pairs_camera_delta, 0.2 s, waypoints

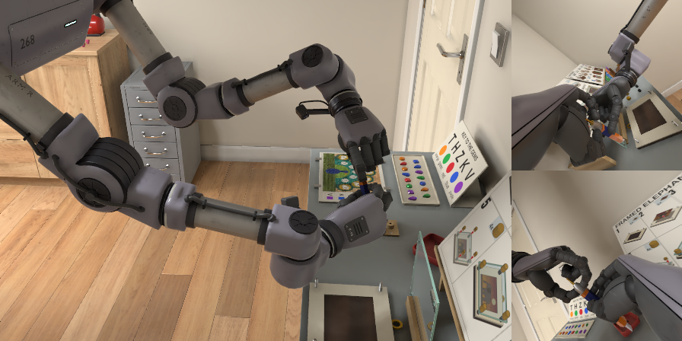R 204 42 980, 28 -30 91, 89 -28 -37, 8, tips 15 34 124, 21 58 125, 5 57 125, -12 43 56, -28 40 51. L 202 19 980, 28 95 16, -7 -15 99, 6, tips 15 -31 108, 22 -61 109, 5 -43 69, -11 -40 61, -27 -37 56. Base. Camera 712, -3 -87 -49

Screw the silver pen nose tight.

R: position x=+0 y=+0 z=+0 rotation rx=+0.0 ry=+0.1 rz=+0.0 grip=-8 thumb thumb_x=+5 thumb_y=+36 thumb_z=-18 index index_x=-1 index_y=-15 index_z=-6 middle middle_x=+0 middle_y=-19 middle_z=-11 ring ring_x=+0 ring_y=-1 ring_z=+0 little little_x=+0 little_y=+0 little_z=+0 | L: position x=+0 y=-1 z=+1 rotation rx=-6.8 ry=-20.5 rz=-3.9 grip=-3 thumb thumb_x=+1 thumb_y=-4 thumb_z=+1 index index_x=+0 index_y=+3 index_z=+1 middle middle_x=+0 middle_y=+0 middle_z=+5 ring ring_x=+0 ring_y=+0 ring_z=+5 little little_x=+0 little_y=+0 little_z=+3 | base forward=+0 left=+0 turn_left=+0.0
